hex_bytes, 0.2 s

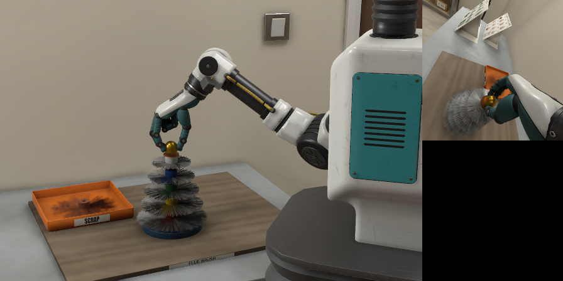R -92 485 1531, 0 100 -1, -100 0 -1, 21, tips 15 30 124, 24 66 125, 6 65 125, -10 43 56, -22 42 51. Base. Camera 1468, 0 29 96, 100 0 0

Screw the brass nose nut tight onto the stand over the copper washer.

8088098027F47EFCE2F03800800800800800800800800800800800800800800800800800800
